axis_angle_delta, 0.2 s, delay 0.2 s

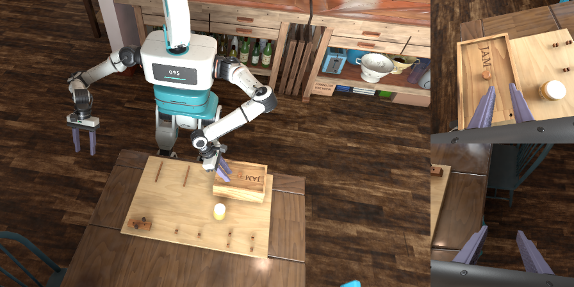R 469 -354 171, 43 -2 -90, -5 -100 0, 64. L 457 304 136, 2 50 -86, 100 -5 0, 31. Base. Camera 1217 353 1325, -61 -9 -79, -17 98 2

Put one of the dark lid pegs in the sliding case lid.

right position: 0.0 0.0 0.0
left position: 4.3 -6.4 -0.4; rotation: 0.00 -0.01 -1.00 16.9
base: 0.0 0.0 0.0
